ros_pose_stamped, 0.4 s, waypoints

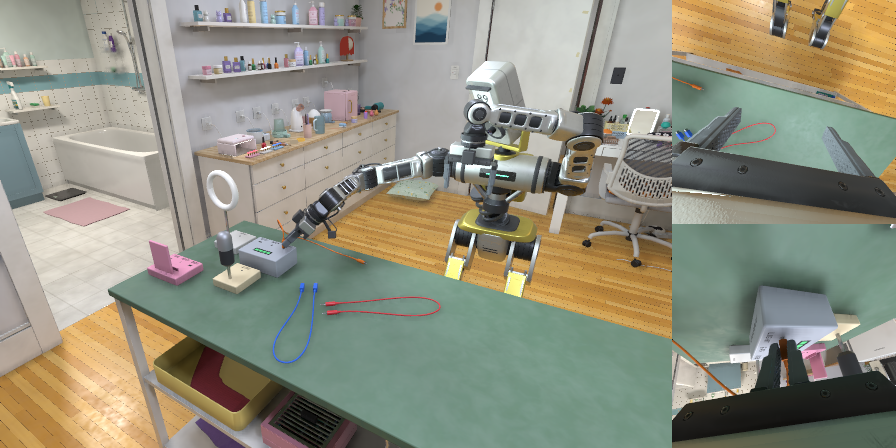R 613 -536 890, 35 -62 -70, 88 48 1, 11. L 401 -32 1097, 0 0 -100, 0 100 0, 110. Base. Camera 1518 205 1485, -78 -47 -42, -51 86 -2
right_pose: {position: {x: 0.6127, y: -0.5362, z: 0.8897}, orientation: {x: 0.471, y: 0.794, z: -0.193, w: 0.333}}
right_gripper: {position: 0.0106}
left_pose: {position: {x: 0.4011, y: -0.0316, z: 1.0974}, orientation: {x: 0.000, y: 1.000, z: 0.000, w: 0.001}}
left_gripper: {position: 0.1100}
base: {forward: 0.0000, left: 0.0000, turn_left: 0.000}

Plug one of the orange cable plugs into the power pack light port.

right_pose: {position: {x: 0.6127, y: -0.5363, z: 0.8724}, orientation: {x: 0.471, y: 0.797, z: -0.191, w: 0.326}}
right_gripper: {position: 0.0000}
left_pose: {position: {x: 0.4022, y: -0.0324, z: 1.0969}, orientation: {x: 0.000, y: 1.000, z: 0.000, w: 0.000}}
